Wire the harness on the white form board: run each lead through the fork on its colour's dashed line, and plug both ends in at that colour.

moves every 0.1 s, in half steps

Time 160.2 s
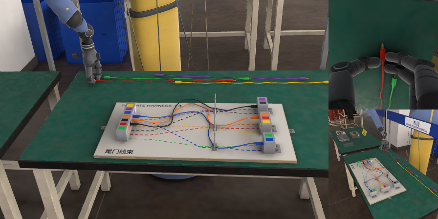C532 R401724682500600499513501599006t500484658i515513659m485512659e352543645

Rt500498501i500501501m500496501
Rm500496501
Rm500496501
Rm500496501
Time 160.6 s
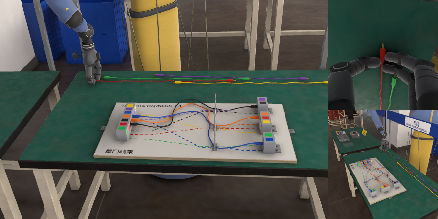C532 R401724682500600499513501599005t500483658i515513659m485508659e352543645

Rm500496501
Rm500496501
Rt500501501i500501501m500501501
Rt500505498i500497499m500498499
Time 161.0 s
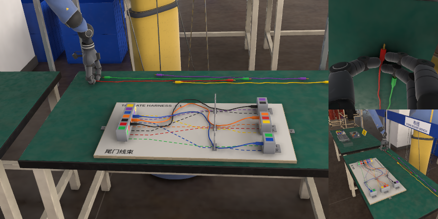C532 R401724682500600499513501599004t500482658i515513659m485505659e352543645

Rt500510496i500493497m500495497
Rt500512494i500491496m500492495
Ri500491496
R500498500t500510495m500492496
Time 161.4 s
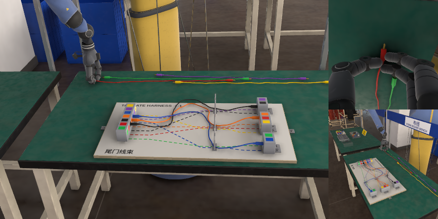C532 R401724682500600499513500599000t500486657i515512659m485504658e352544645

R500492500
R502486502t500508496i500491497m500494497
R502480502t500505498i500493498m500496498
R500478502t500504499i500494499m500497499
